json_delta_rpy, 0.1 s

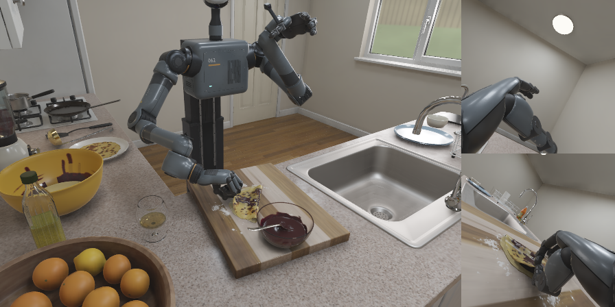R 630 -260 55, 37 40 -84, 57 62 54, 0, tips 17 36 107, 24 48 108, 6 44 67, -13 42 60. L 563 -29 549, 55 -81 -21, -81 -47 -36, 96, tips 17 13 122, 29 -106 124, 6 -107 125, -18 -107 121. Camera 1288 -695 602, -76 48 -45, 53 85 1

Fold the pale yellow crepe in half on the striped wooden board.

{}
